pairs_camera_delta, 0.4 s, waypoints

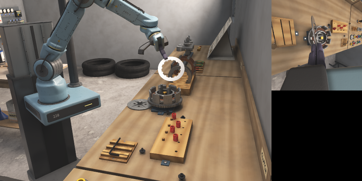R 135 -151 1148, 37 87 -32, -13 -29 -95, 1. Base. Camera 460, -5 -93 -35

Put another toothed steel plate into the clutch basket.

position x=-20 y=+24 z=-27 rotation rx=-20.1 ry=-5.2 rz=+1.5 grip=-1 | base forward=+0 left=+0 turn_left=+0.0
